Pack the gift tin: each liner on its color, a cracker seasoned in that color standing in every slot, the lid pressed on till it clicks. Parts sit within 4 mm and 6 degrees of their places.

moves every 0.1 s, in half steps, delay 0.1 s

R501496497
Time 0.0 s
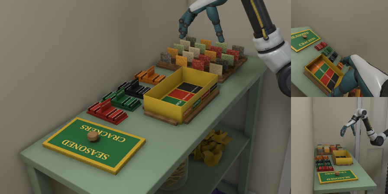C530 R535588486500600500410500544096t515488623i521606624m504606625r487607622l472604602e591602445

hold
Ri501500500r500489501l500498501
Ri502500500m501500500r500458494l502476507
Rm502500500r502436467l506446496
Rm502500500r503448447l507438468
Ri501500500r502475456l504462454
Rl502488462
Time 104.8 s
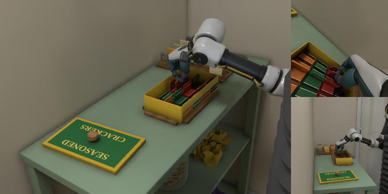C530 R521630502504598519427490567000t516539624i517554625m506545563r490542556l478542551e604610441

R504506505485500511500
R510504511477500518500
R510502511480500515500
Rt503510497r500501500
hold
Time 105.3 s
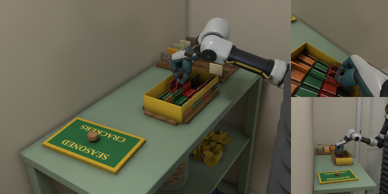C530 R522632503495600507428491568000t516539624i517554625m506545563r490542556l478542551e611609449

hold
hold
hold
Rt501505498i500495498
R500496500t500500499i500499500
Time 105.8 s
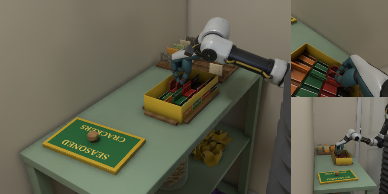C530 R522632503494600507428491568000t516539624i517554625m506545563r490543556l478542550e611609449

Rt500498500i500502500
Rt500496500i500504500
Ri500504500
hold
R499498498t500498500i499502500m500498503r500498503l501498502
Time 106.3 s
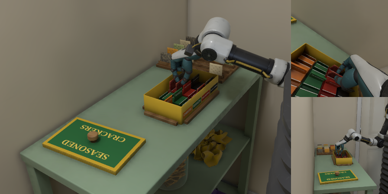C530 R522632503494600507428491568002t516535624i517558625m506545563r490543556l478542550e611609449

Ri499502500m500497505l500498505
R499488498t499499500m500499507r500498507l500499504
R499468498m500500504l500499506
R508448510501510502500m500500503
R521436533501524504500m500500502r500500502
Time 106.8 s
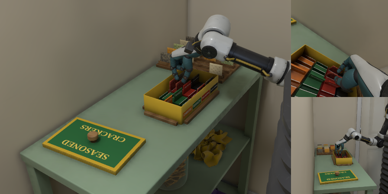C530 R522629503494600507428491569004t515533624i516561625m506543569r490541563l478539557e611608450

R539446561500542506500m500500502r500500502l501500502
R555468585498558507500m500500502r500500502
R565488601499568509500m500500502
R569496606499570509500m500500502
R566496605501570510500m500501502
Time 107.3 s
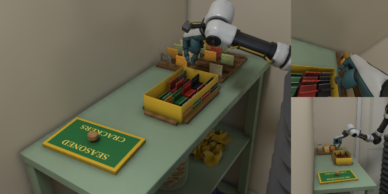C530 R533621521492599509462489592004t515533624i516561625m506543572r490541565l479539559e616603463

R568496604499572509500
R566496605499572509500
R566496605499570509500
R568496604501570508500
R568496604501570510500
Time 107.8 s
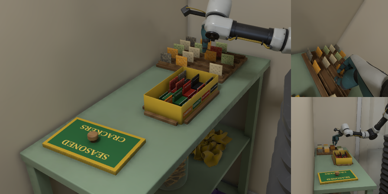C530 R549621547490599513519489598004t515533624i516561625m506543574r490541565l479539559e619593477

R565498601501568508500
R560506594501562508500
R548516575500548506500
R529534543501528504500
R511542515500512500500
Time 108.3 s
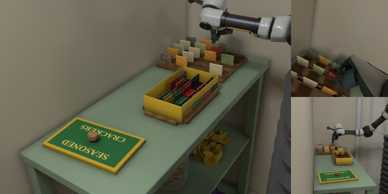C530 R563622568491598517562492578004t515533624i516561625m506543574r490541565l479539559e611586485

R502542499
R499528496
hold
hold
hold
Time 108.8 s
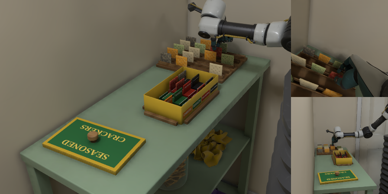C530 R564631570491598517566492575004t515533624i516561625m506543574r490541565l479539559e607588483

hold
hold
R501496497
hold
hold
R501498497501500502500
hold
R501498497
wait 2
Rt500504500i500495500
hold
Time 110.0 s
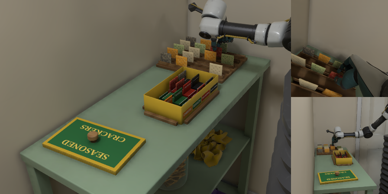C530 R564631570491598518566493575004t515533624i516561625m506543574r490541565l479539559e608588483

R499498496i500495500
Rt500504500i501495500
Ri501495500
R501496497t500499500i500498499
Rt501504498i501494497m500500499l500500499
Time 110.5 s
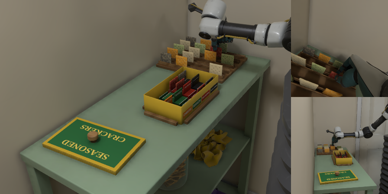C530 R564631570491598518566493575000t515537625i516555626m506543574r490541565l479539559e608588483

Rt501509497i501491496m500500497r500500497l500500498
Rt501512496i502490496l501500497
Rm500500497r500500497
R501486497m500500497r500500497l501500497
R499466498m500500497
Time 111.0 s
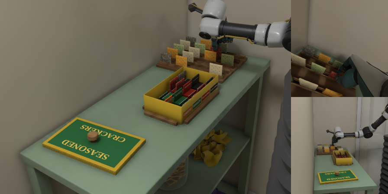C530 R564631570491598517566493575000t515538624i517554625m506544571r490541562l480539557e608588483

R498442494500492500500m500500497r500500497l500500498
R495422485501482497500m500500497r500500497l500500498
R490420470501472496500
R482432453501464496500m500500497r500501497l500501498
R476452439501458496500
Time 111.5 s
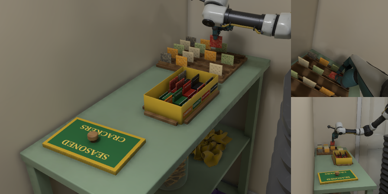C530 R563617567490598517556491582000t515538624i517554625m507544566r491540558l479539553e615585486

R472472427501456496500
R469486424499456496500m500501498r499501499l500501499
R466494423498456494500
R467496425500458494500
R466498423501458496500
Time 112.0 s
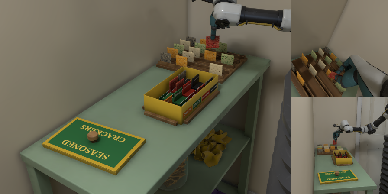C530 R556613550489598513523490597000t515538624i517554625m507545563r490542556l478541551e628581487

R466498423501456496500t502510497r500501499l500501499
R466498423499456496500
R466498423501456496500
R466498423501456496500
R464498423501456496500
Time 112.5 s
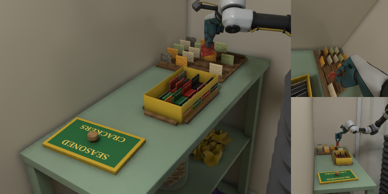C530 R548613532489599510487488599000t516538624i517554625m507545563r490543556l478542551e634583483

R464498423500458494500
R464498423499458496500
R466498423499456496500
R466498423501456496500
R466498423500456494500
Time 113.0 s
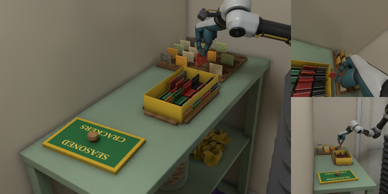C530 R541613514490599506453489588000t516538624i517554625m507545563r490543556l478542551e633592475

R463498420501458496500
R462500418501458496500
R467516427501464496500
R477540449499476498500
R487558475499490498500
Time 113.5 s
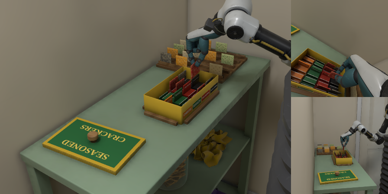C530 R533614496492600504427491568000t516538624i517554625m507545563r490543556l478542551e624604459

R497560491
R499542498
R499520498
R499504498
hold
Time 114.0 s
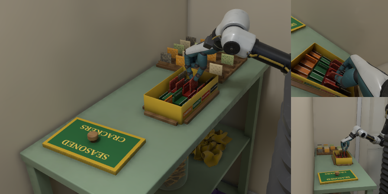C530 R532625494492600503425492566000t516538624i517554625m507545563r490543556l478542551e624607450

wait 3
R497498499
hold
hold
R497498499
hold
hold
R497496499499502496500
R497496499498504494500
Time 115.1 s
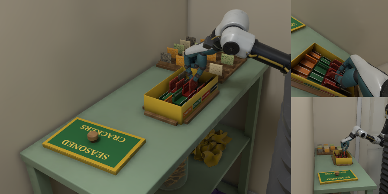C530 R532625495492600504426492566000t516538624i517554625m507545563r490543556l478542551e624608450

R497500499
R497506499
R499512498
R499516498
R499520498
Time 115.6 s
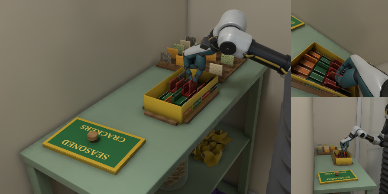C530 R531626495495600503427494568000t516538624i517554625m507545563r490543556l478542551e621608449

R497522499
R497518497498500501500
R499512496495500504500
R503506503485500511500
R510506511477500518500
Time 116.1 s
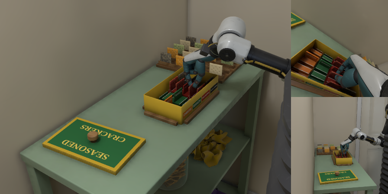C530 R531631495494600501427495568000t516538624i517554625m507545563r490543556l478542551e622608447

R510502511480500515500
hold
hold
hold
hold
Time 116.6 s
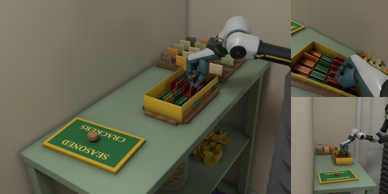C530 R533632496485598490427496568000t516538624i517554625m507545563r490543556l478542551e632602458

hold
hold
R501500502
hold
hold
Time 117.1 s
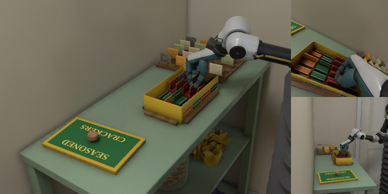C530 R532632496485598490427496568000t516538624i517554625m507545563r490543556l478542551e632602458

R497496497
hold
hold
R499498498t501505498i500495498
Rt500499500i500499500
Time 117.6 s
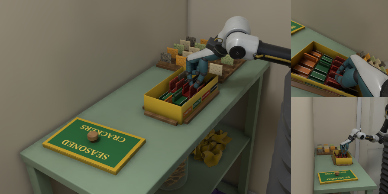C530 R532632496485598490427496568000t516538624i517554625m507545563r490543556l478542551e632602458

R501498497t500498500i500502500
Rt500496500i500504500
hold
Ri500503500
Ri499503500m500498503r500499504l500498504
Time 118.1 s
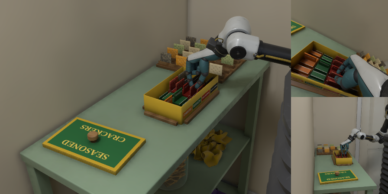C530 R533632496485598490427496568002t515534624i516557625m507545563r490543556l478542551e632602458

Rm500499507l500499503
R497488499t500499500i499502500m500500506r500498507l501498506
R497470499m500500504r500499504l501499503
R505450509500510500500m500500502l500500502
R518438523502528499500m500500502r500500502l500500502
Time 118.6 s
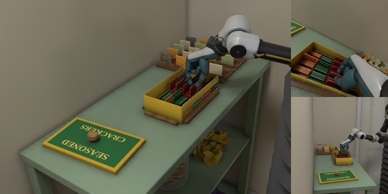C530 R533630496485598490427496568004t515533624i516561625m507544569r490541562l479539556e632602459

R537444547502546499500m500500502r500500502l501499502
R549464566502560499500m500500502r500500502l501499503
R557486578502566499500m499500502r500500502
R560498581502570499500m499500502
R559498582503570501500m500500502
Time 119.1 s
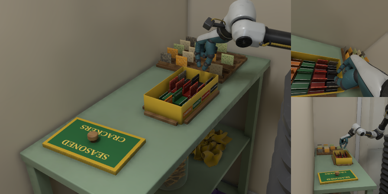C530 R542621508483598497457496590004t515533624i516561625m507543572r490541565l479539559e638593470

R559498582503570501500
R559496582502570499500
R559498582502570499500
R559498582502570499500
R559498582502570499500
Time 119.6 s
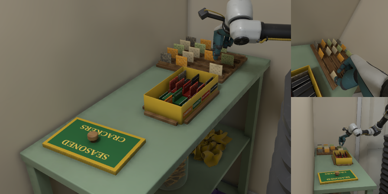C530 R556621529484598508513494599004t515533624i515561625m507543574r490541566l479539560e639586479

R556498580502568499500
R552504575502562499500
R543516560502550499500
R526532535502530499500
R511542513502514499500
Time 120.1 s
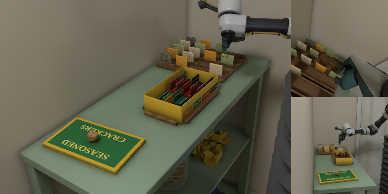C530 R569622548490598516561494579004t515533624i515561625m507543574r490541566l479539560e632584484

R503542501
R499528498
R499514498
hold
hold
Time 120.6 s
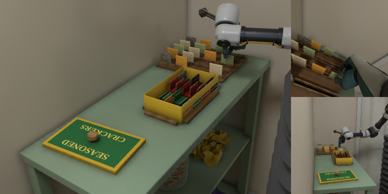C530 R571631550491598517566493575004t515533624i515561625m507543574r490541566l479539560e628589479

hold
hold
hold
R499496496
R499494496
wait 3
R501500497
R504500499
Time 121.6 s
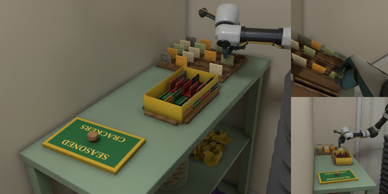C530 R571630550491598517565493575004t515533624i515561625m507543574r490541566l479539560e628589479

R504500499
hold
hold
hold
Rt500503500i501496500
hold
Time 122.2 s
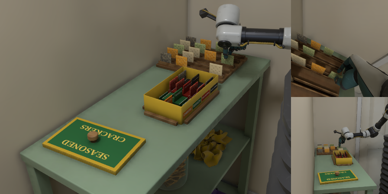C530 R572631550491598517565493575004t515533624i516561625m507543574r490541566l479539560e629589479

Ri500496500
Rt499503500i500496500
Ri500496500
Rt500503500i501495500
Rt501500500i500498499
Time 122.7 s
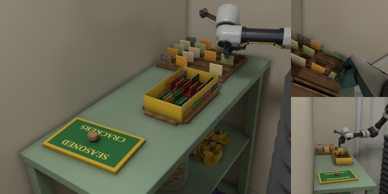C530 R572631550491598517565493575000t515537624i516555626m507543574r490541566l479539560e629589479

Rt501504499i501495498m500500499r500500499l500501499
Rt501509497i502491496m500500497r500500497l500500497
Rt501511496i502490496l501500497
R499488496t501511496m500500497r500500497l501501497
R499470496m500500497r500500497l501501497
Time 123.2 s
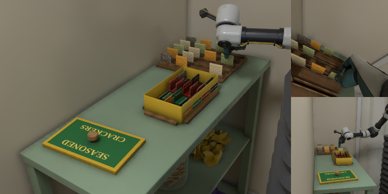C530 R572631550491598517565493575000t515538624i517553625m507543571r490541563l479539557e629589479

R496446495501496497500m500500497
R491428492501488497500m500500497r500500497l500500498
R479424482501476497500
R467432471503468497500m500500497r500501497l500500498
R456450458503462497500
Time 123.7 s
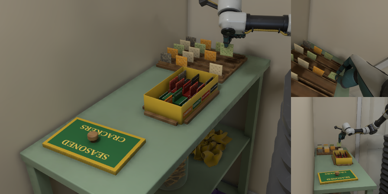C530 R569618548491598517557491581000t515538624i517554625m507543567r490541559l479540554e633582485

R448468452503460495500
R443482449503460495500m500501497r499501498l500501499
R438492447503460497500
R438498447505458496500
R440500446505458496500
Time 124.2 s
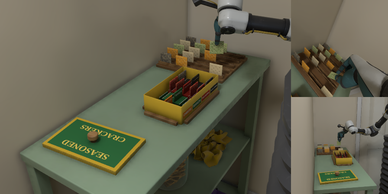C530 R557612536488598517528487595000t515538624i517554625m507545563r490542556l478541552e631587481

R440498446505460496500r500501499l500501499
R440496446503460497500
R440498446503460497500
R441498448503460497500
R442500445505460496500
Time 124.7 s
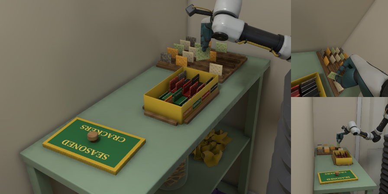C530 R544612525487598516498484599000t515538624i517554625m507545563r490543556l478542551e622599469

R443498447505460496500
R442498445503460497500
R441498448503458497500
R440498446503458497500
R442498445503460497500
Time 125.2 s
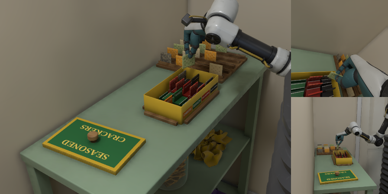C530 R529613512485598514462481590000t515538624i517554625m507545563r490543555l478542551e612606456

R442498445503460497500
R443498447503460497500
R440500446505460496500
R437504443503462497500
R446520451503470497500
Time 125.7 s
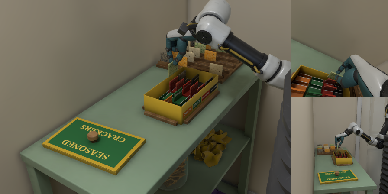C530 R515613499484598512434480573000t515538624i517554625m507545563r490543555l478542551e602609445

R467542469502482499500
R487556485500492500500
R498554494
R501538497
R502518499
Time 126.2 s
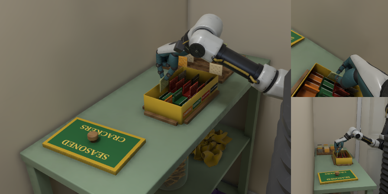C530 R508624494484598510426481564000t515538624i517554625m507545563r490543555l478542551e599610437

hold
hold
hold
R501498496502504499500
R503500495502506499500
R503508495
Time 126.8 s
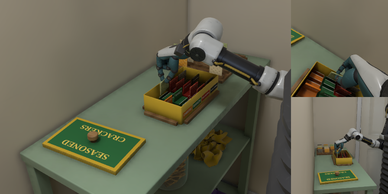C530 R509625494483598511426480565000t515538624i517554625m507545563r490543555l478542551e600611437

R501514497
R499520498
R499520498
R499516498498500501500
R499508498495500504500
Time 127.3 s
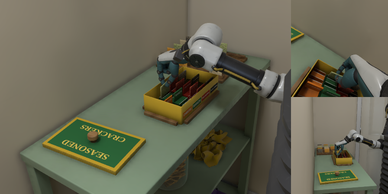C530 R509629494484598511428480566000t515538624i517554625m507545563r490543555l478542551e600611435

R504504505485500513500
R510504511477500518500t502510497
R509502510482500514500
R506498504
hold
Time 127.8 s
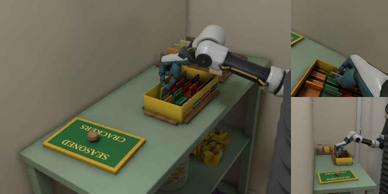C530 R510631495475597500429482568000t516538624i517554625m507545563r490543555l478542551e607611442

R499498496500500500500
hold
Rt501505498i500495498
R501498497t501500500i500499500
Rt500498500i500502500
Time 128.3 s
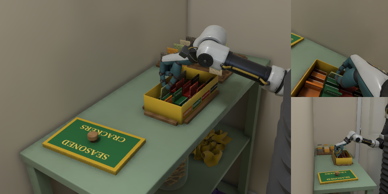C530 R510631495474597499429482568000t516538624i517554625m507545563r490543555l478542551e608610442

Rt500496500i500504500
hold
Rt500498500
Ri500503500m500499503r500499502l500499501
Ri499503500m500499507r500498506l501498505
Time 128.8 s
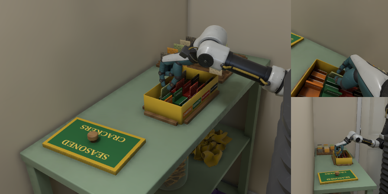C530 R510631495474597499429482568002t515534624i516557625m507545563r490543555l478542551e608611442

R499486498t500499500m500500505r500499505l500498504
R499468498m500500503r500498504l501498504
R506450513498508501500m500500502r500498503l501498503
R519442538499520503500r500498503l501499503
R534452571497534503500m499500502r500500502
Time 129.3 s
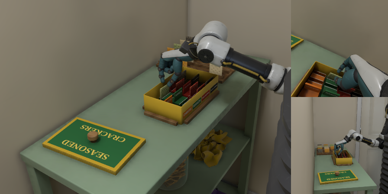C530 R510627495474597499430482569004t515533624i516561625m507544569r490540562l478539556e607610443

R547472596496548506500m499500502r500500502
R553490611494558506500m500500502l500500501
R555498615496562506500m500500502r500500502l500500501
R555498615496562506500m500500502r500501501
R553496615496562506500m500500502r500501501l500501501
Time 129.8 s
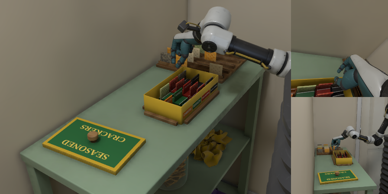C530 R521621518471596506463483591004t515533624i516561625m506543572r490539565l478538558e613605460

R555496615496562506500
R555496617496564506500
R555498615494564506500
R553496615494564506500l501500500
R553496615496562506500
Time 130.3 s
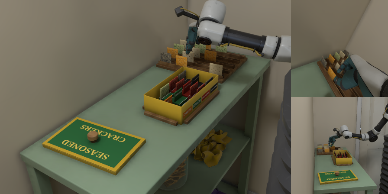C530 R534621546472595516513487598004t515533624i516561625m506543574r490540566l478539559e612597473

R552498613496562506500
R552500611496558506500
R549506604496552506500
R539516580497538503500
R523532545498522501500
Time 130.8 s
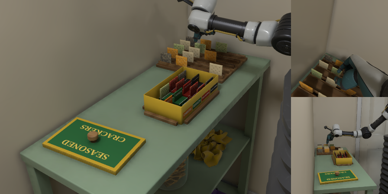C530 R545622572476594523555493583004t515533624i516561625m506543574r490540566l479539559e598587483

R507542515500508500500
R499540498502502499500
R501528496
R501512496
hold
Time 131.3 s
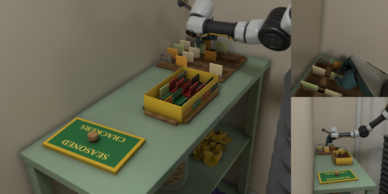C530 R549631581479594526566495575004t515533624i516561625m506543574r490540566l479539559e591584483

hold
hold
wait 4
R503494497t499503501i500496501
hold
Rt500504500i501495500
